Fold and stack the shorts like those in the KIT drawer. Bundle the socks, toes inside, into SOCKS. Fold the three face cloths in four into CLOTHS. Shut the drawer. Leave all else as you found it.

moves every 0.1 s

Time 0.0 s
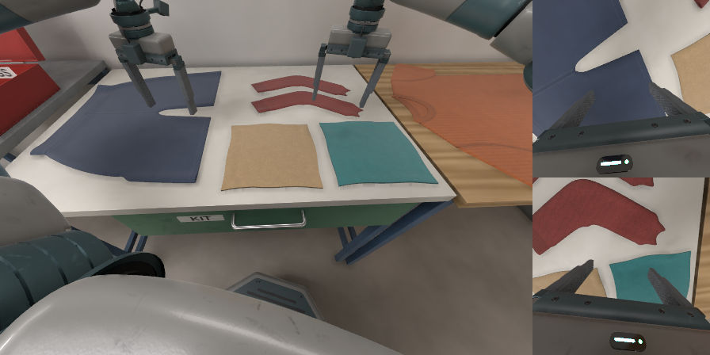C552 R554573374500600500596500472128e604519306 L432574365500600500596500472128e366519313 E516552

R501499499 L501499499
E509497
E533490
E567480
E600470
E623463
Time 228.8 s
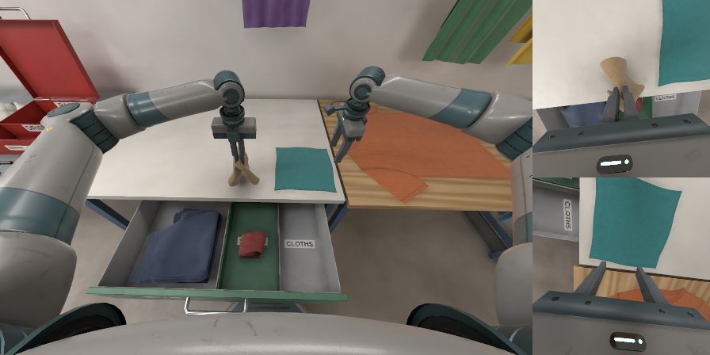C552 R566622372500600509500491600070e631553310 L476622360499600500600501500009e398562327 E500551

hold
hold
hold
hold
hold
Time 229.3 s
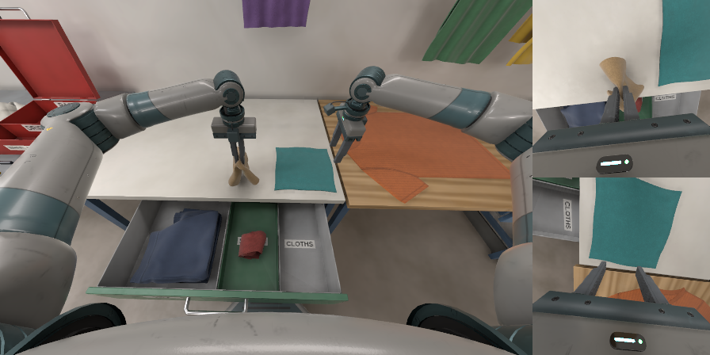C552 R566622372500600509500491600070e631553310 L476622360500600500600500500009e398562327 E500551

hold
hold
hold
hold
hold
L502499497500500499500
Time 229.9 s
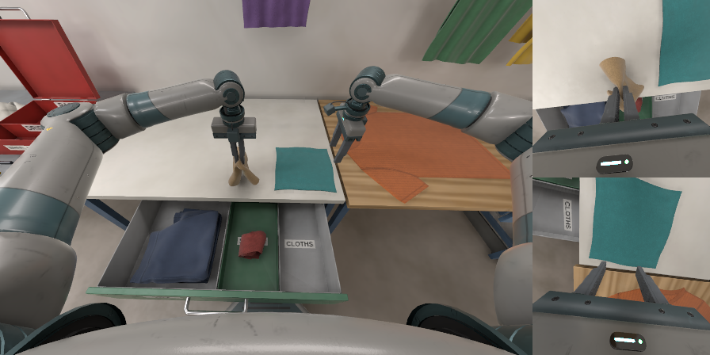C552 R566622372500600509500491600070e631553310 L476622360500600500600500500009e398562327 E500551

L513499486500500498500
L525499474500500496500
L535500464500500495500e514505505
L540500460500500495500
L540500459500500495500
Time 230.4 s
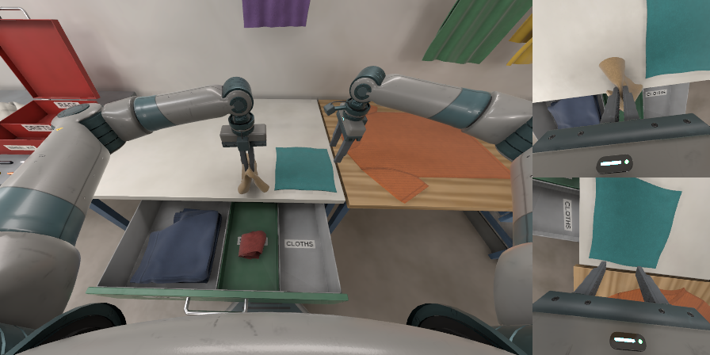C552 R566622372500600509500491600070e631553310 L487622350504600501600496500009e401563329 E500551

L539500460499500494500
L538501462499500494500
L537501464499500494500
L536501465500500494500
L536501466500500494500
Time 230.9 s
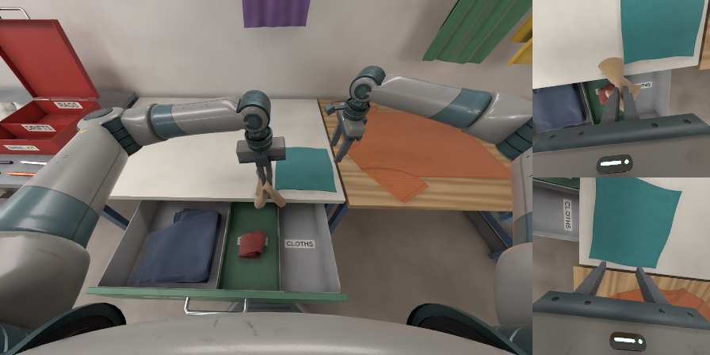C552 R566622372500600509500491600070e631553310 L501623337511599500599489500009e410567331 E500551

L535502467500500494500
L534502469500501494500
L532502471500500494500
L531503472500500494500
L531505473500500492500
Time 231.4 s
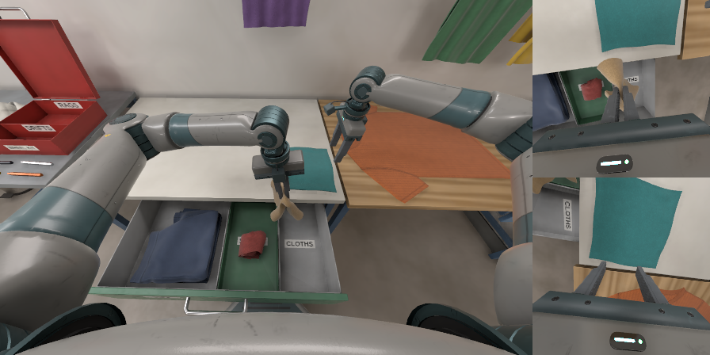C552 R566622372500600509500491600070e631553310 L516624324519598500598481500009e419571333 E500551

L532508474500500491500
L533512474500500489500
L533516474500500489500
L533520474500500488500
L532524476500501489500
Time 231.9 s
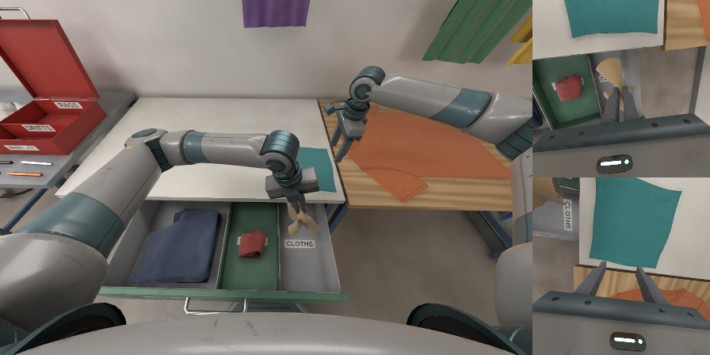C552 R566622372500600509500491600070e630553311 L530630314532595500595468500009e426581331 E500551

L530528477500500489500
L529530479500500489500e505537486
L526531481500500488500e501537484
L523531484500500488500
L519530487500500488500
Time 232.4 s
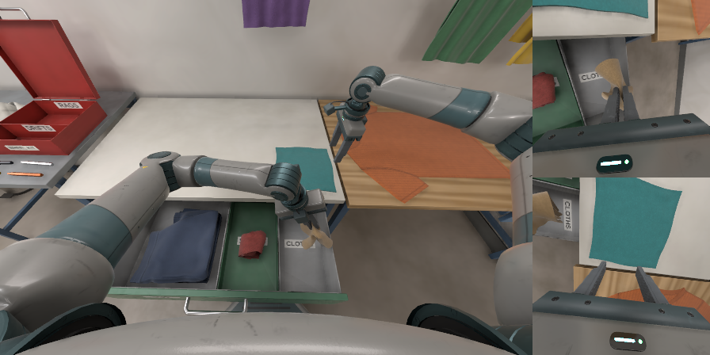C552 R566622372500600509500491600070e630553311 L541643306546589500589454500009e429596326 E500551

L515529491500500489500
L511528495500500489500
L508527497500500490500
R499499499 L506526498500500490500
L505526499501500491500
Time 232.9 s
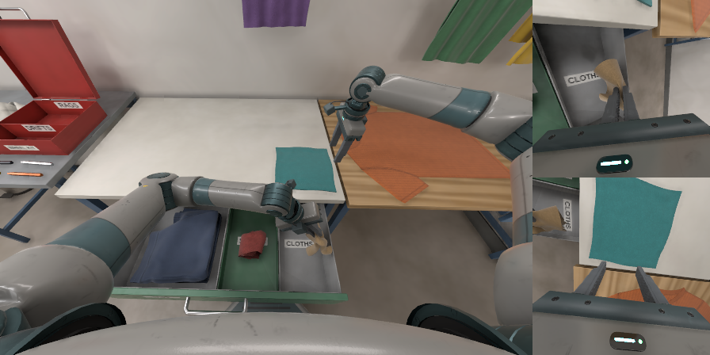C552 R566622372500600509500491600070e630553311 L545654305557582499582443500009e424609318 E500551

L505526499501500491500
L504526499501500491500e484521480
L503526499500500490500e483519480
L503526499500500490500
L502526499500499490500
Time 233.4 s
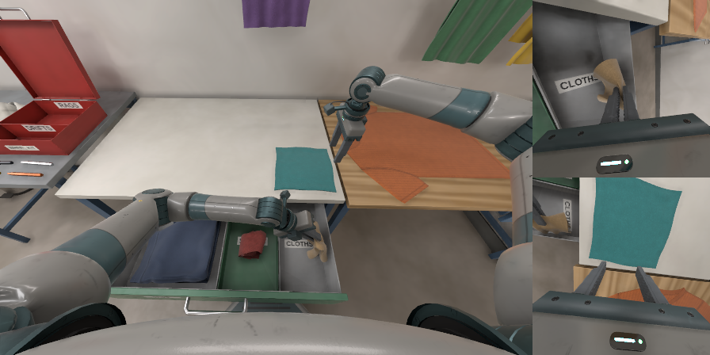C552 R566622372500600509500491600070e631553311 L547666305567574500574433500009e418618310 E500551

L502525499500499491500
L501517499
L500509500500500496500
hold
hold
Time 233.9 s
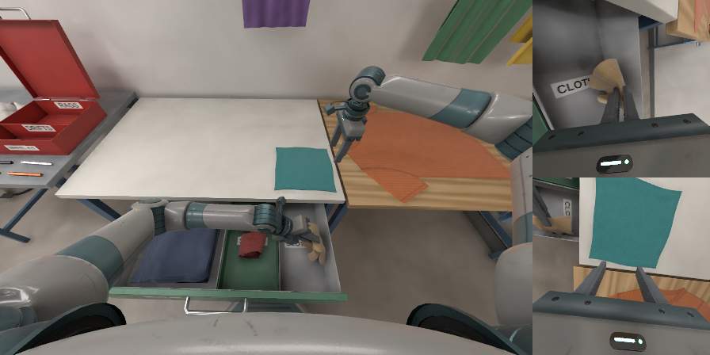C552 R566622372500600509500491600070e631553311 L548671305572570500570428500009e415623304 E500551

hold
hold
hold
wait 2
L495488493501500505500
L489476488501500511500
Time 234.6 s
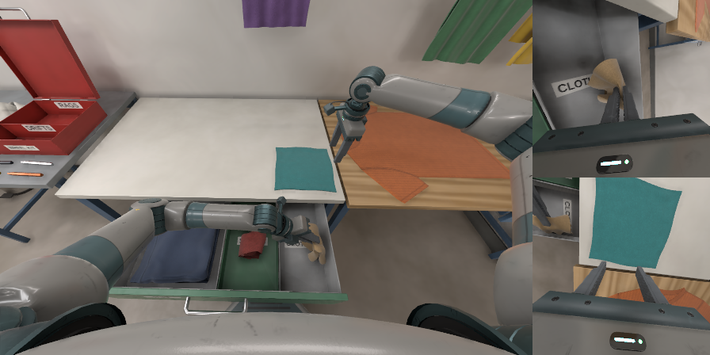C552 R566622372500600509500491600070e631553311 L547670304570571500571430500009e415622304 E500551

L484467484501500516500e518476526
L480465484500500518500
L477468483500500519500
L474472483499500520500
L472479484500500520500
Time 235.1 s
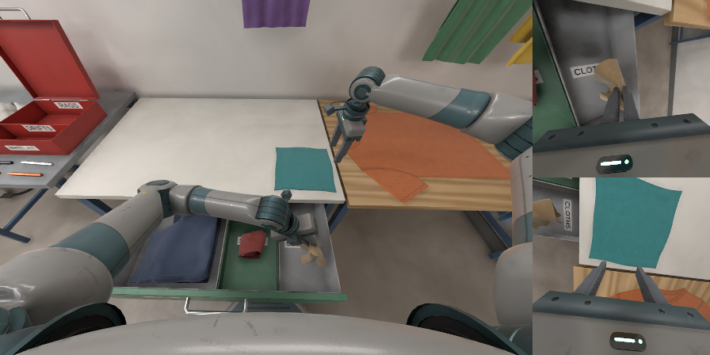C552 R566622372500600509500491600070e630553311 L539657298551586500586449500009e422613314 E500551

L469485485500500520500
L465491485500500519500
L460495485500500518500e509480514
L453498485500500517500
L447499485500501517500
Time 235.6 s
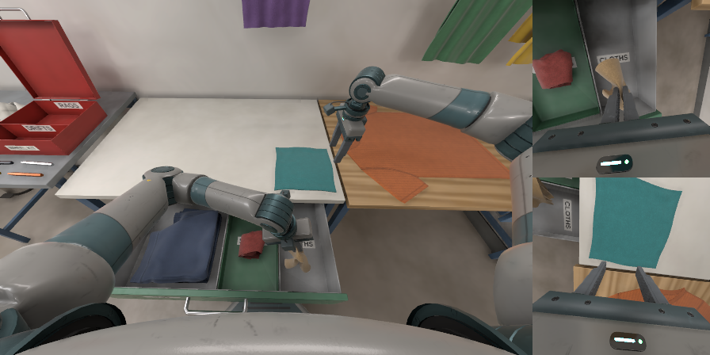C552 R566622372500600509500491600070e630553311 L524655292529596500596471500008e427605321 E500551

L443500485500500517500
L441499485500500517500
L443499486500500517500e489487506
L446499488499500517500e492485506
L455499491499500517500e501478511
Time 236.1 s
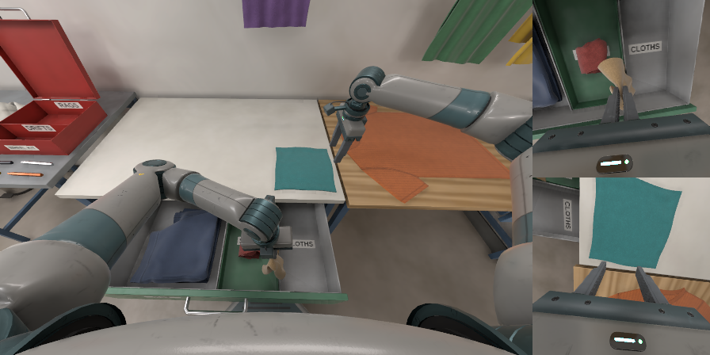C552 R566622372500600509500491600070e631553311 L503654287508600500600492500008e423601323 E500551

L464501494500500517500e510473515
L475506496500500514500e516470516
L484513497500500512500e517475514
L489522498500500510500e513488508
L491530499500500509500
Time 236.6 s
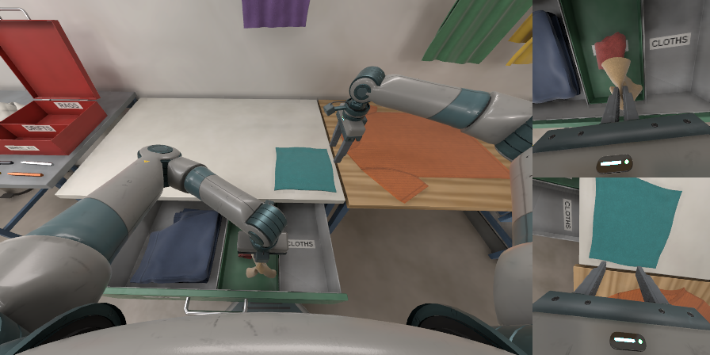C552 R566622372500600509500491600070e630553311 L494659286490600500600510500008e427592328 E500551

L493532499500500508500
L495530499500500507500
L499524499500500506500
L503517499
L508512499500500503500
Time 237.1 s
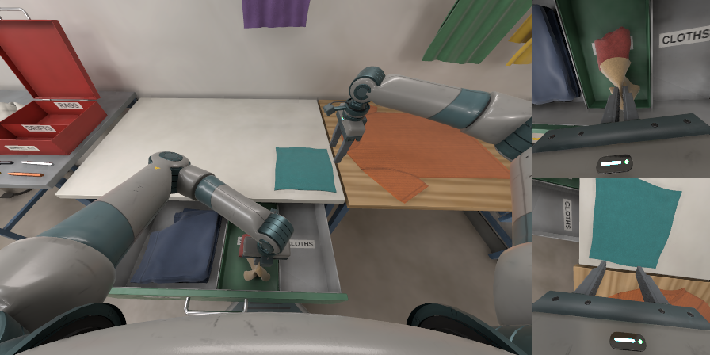C552 R566622372500600509500491600070e630553311 L494670286482598500598518500008e432596326 E500551

L513509499500500503500
L518507499500500503500
L522506499500500503500
L525505500500500503500
L527505500
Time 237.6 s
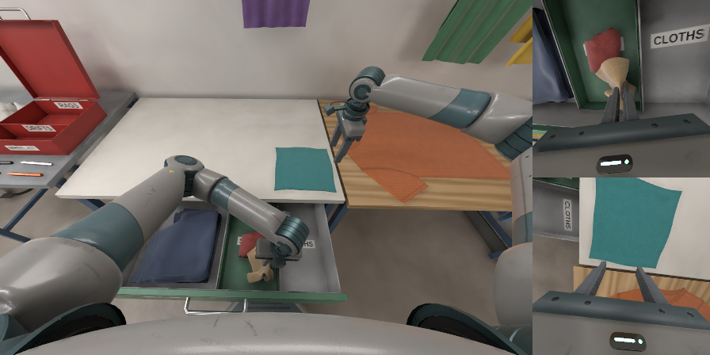C552 R566622372500600509500491600070e630553311 L502673286478598500598522500008e441599325 E500551

L527505499501500502500
L527505499501500502500e532501497
L526505499500500503500
L525506499
L524506499500500502500
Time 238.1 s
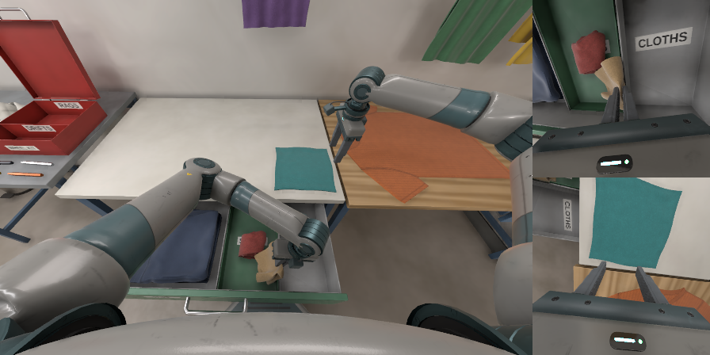C552 R566622372500600509500491600070e630553311 L512676286474597500597526500008e454600324 E500551

L522507499
L521508499
L520509499
L520509499
L520509499
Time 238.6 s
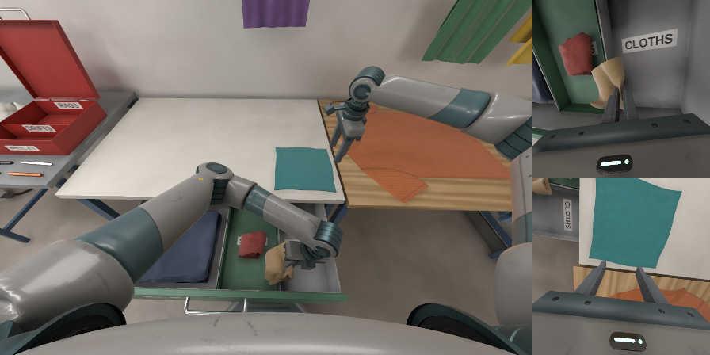C552 R566622372500600509500491600070e630553311 L521679286473596500596527500008e462602321 E500551

L519509499
L519509500
L519510500
L518509500
L513507499
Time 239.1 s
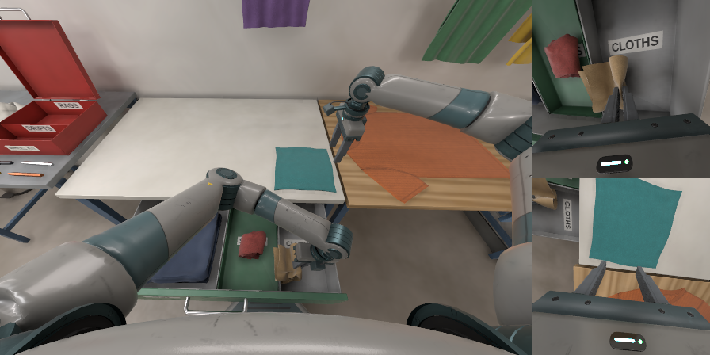C552 R565622372500600509500491600070e630553311 L529683286474596500596526500008e469604318 E500551

hold
hold
hold
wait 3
L498499499
hold
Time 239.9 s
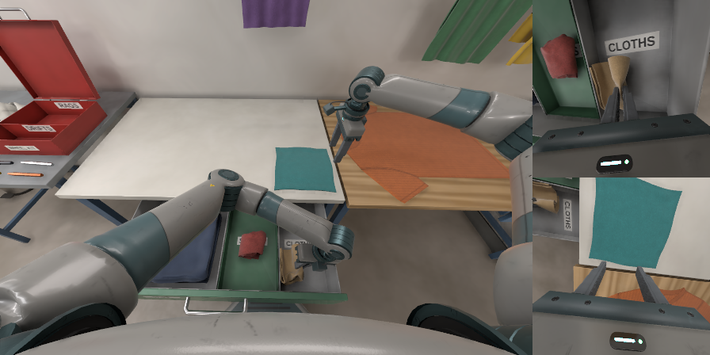C552 R565622372500600509500491600070e630553311 L530684286474597500597526500008e470605317 E500551

hold
hold
hold
L504502500
L509504500500500499500
L513507499
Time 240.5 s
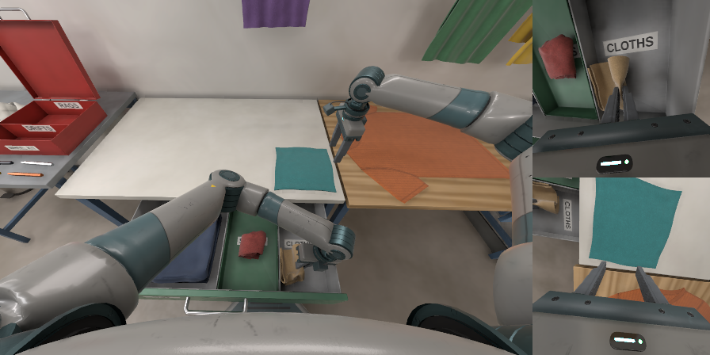C552 R565622372500600509500491600070e630553311 L531685286474597500597526500008e471605316 E500551

L514507499
L514508499500500499500e512500495
L514508499
L515508499500500498500
L515508499
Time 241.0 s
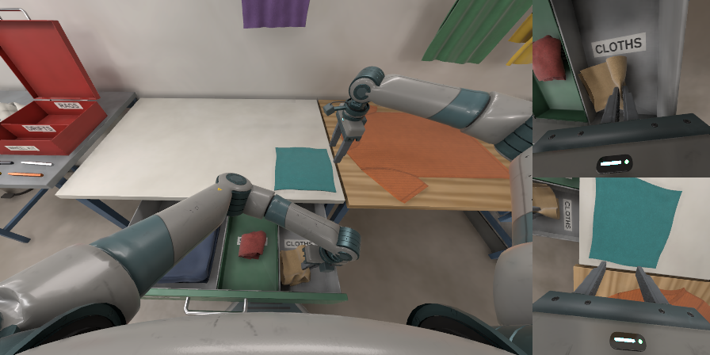C552 R565622372500600509500491600070e630553311 L538688286476597500597524500008e475606314 E500551

L514508499501500498500
L514507499
L510505499
hold
L501500500500500499500
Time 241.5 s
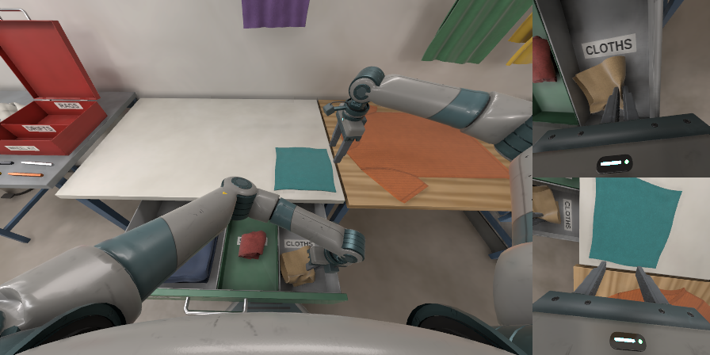C552 R565622372500600509500491600070e630553311 L542691286477597500597523500008e479607312 E500551

hold
hold
hold
L498499499500500500505
L497499499500500500518
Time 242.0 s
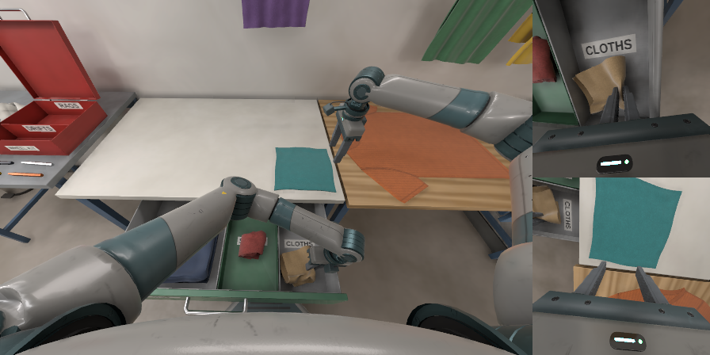C552 R565622372500600509500491600070e630553311 L542691286477597500597523500024e479607312 E500551

L496499499
L497498499
L499496499500500499500
L502494499500500497500
L504491500500500496500
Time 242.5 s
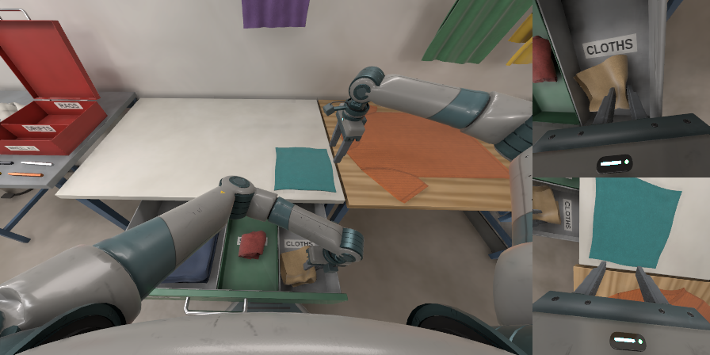C552 R565622372500600509500491600070e630553311 L542690286479598500598521500026e477607312 E500551

L506489500500500496503
L507486500500500496500
L508484499500500496500
L507482499500500496500
L505480499500500496504
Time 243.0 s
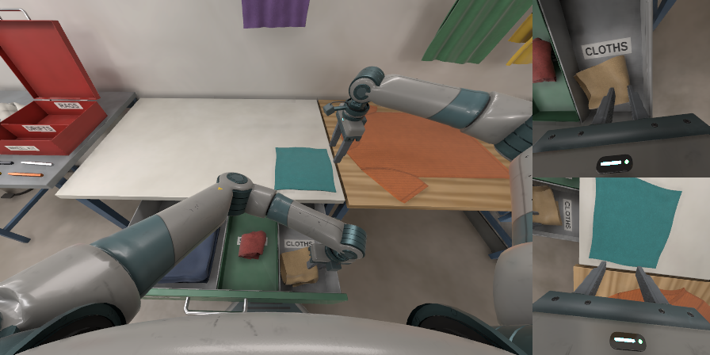C552 R565622372500600509500491600070e630553311 L545684286484599500599516500033e476605314 E500551

L503476499500500495500
L501471499500500493503e490487512
L498465499500500492500
L496460499500500492504
L495457499500500492500
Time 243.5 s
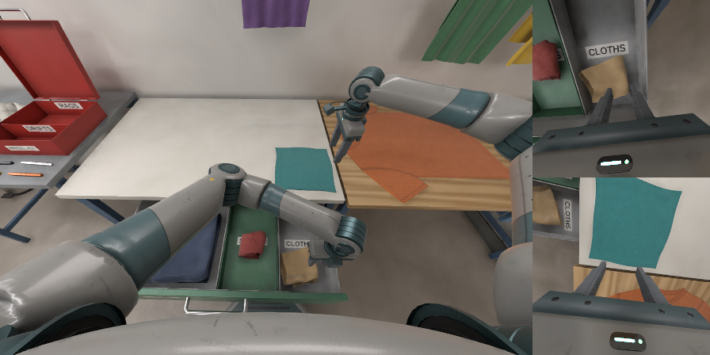C552 R565622372500600509500491600070e630553311 L545671286494600500600506500040e472600319 E500551

L493457500500500493504
L491459500500500495500
L487461502500500497504
L482462504
L477463507500500500504
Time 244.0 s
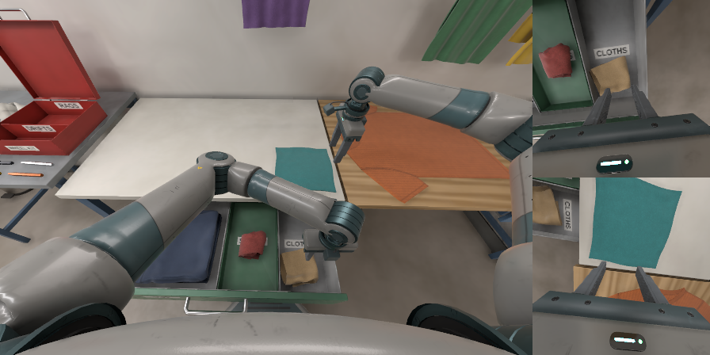C552 R565622372500600509500491600070e630553311 L540655287500600500600500500052e466594324 E500551

L472464510e477477516
L468465513500500500504
L464465515
L461466517500500500504e462469516
L457467519e457467515
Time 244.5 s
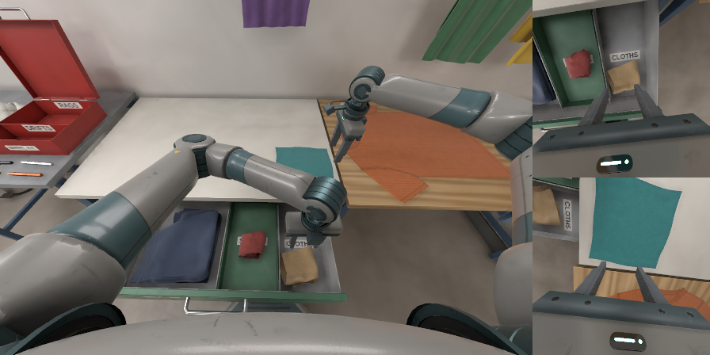C552 R566622372500600509500491600070e630553311 L527641293501600500600499500060e454585330 E500551

L457469519
L468478514
L482487507
L493495502
L498498500500500501500
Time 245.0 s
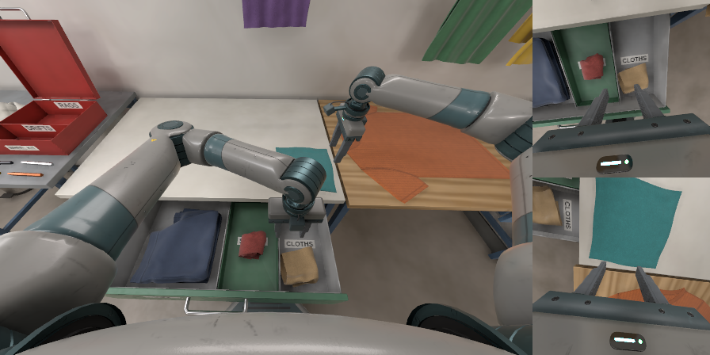C552 R566622372500600509500491600070e630553311 L518635297501600500600499500060e442577334 E500551

hold
hold
L499500498500507500500
L499500498500514500500
L500501497500520500500
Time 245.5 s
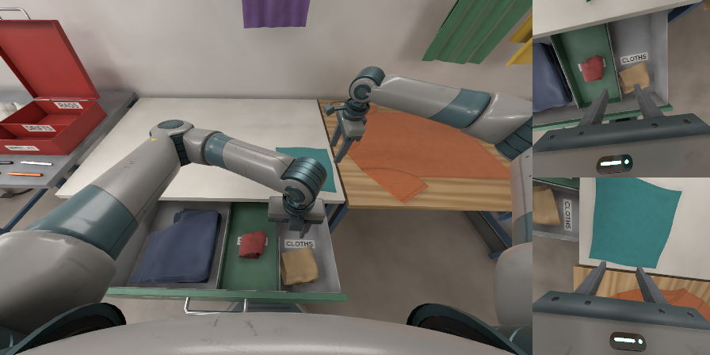C552 R566622372500600509500491600070e630553311 L518635297500600500600500494060e442576334 E500551

L500502497500522500500
L500504496500523500500
L500505497500523500497
L500506496500523500500
L500507496500522500500
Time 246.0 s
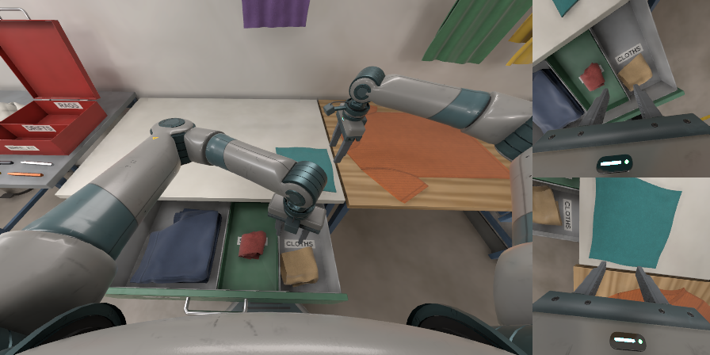C552 R566622372500600509500491600070e630553311 L518637296500600500592500461057e443575334 E500551

L500508496500522500500
L500509496500522500500
L500511496500523500500
L500512496500523500500
L500513495500523500500
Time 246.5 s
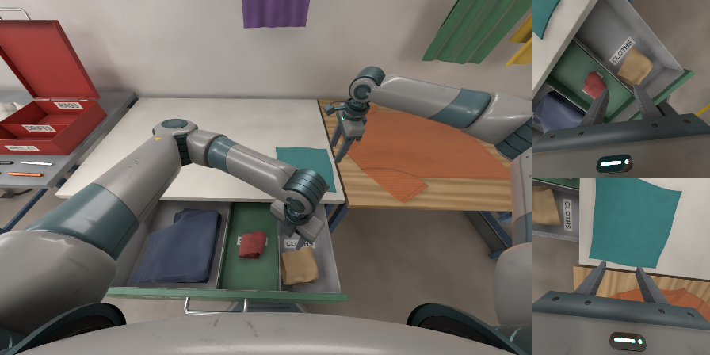C552 R566622372500600509500491600070e630553311 L518641295499600500575500434057e444576334 E500551

L500514495500522499500
L500515495500522499500
L500515495500522499500
L500516495500523500500
L501517495500523500500
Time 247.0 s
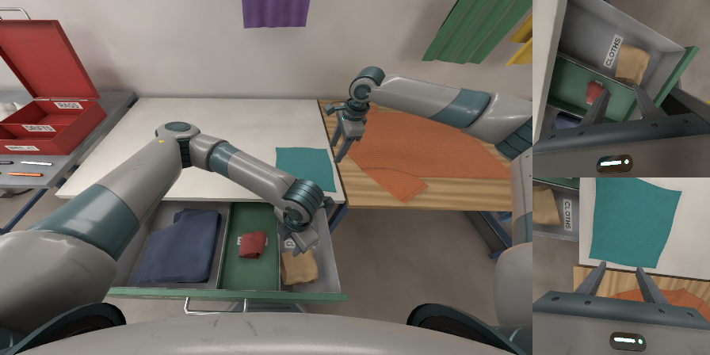C552 R566622372500600509500491600070e630553311 L519648293500600500551500414057e444578333 E500551

L501519494500523500500
L500519494500522500500
L500520494501522500500
L500521495501521500500
L500528494500518500500
